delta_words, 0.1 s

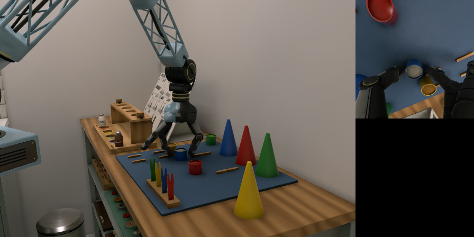R -5 366 1121, -4 100 0, -99 -4 14, 56, tips 0 -41 176, 30 124 157, 0 39 178, -30 124 157. Base. Camera 411, -1 22 98, 100 4 0

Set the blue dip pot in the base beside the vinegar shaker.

R right 0 close 1t500501500i500500500m500499500r500499500 B500500500
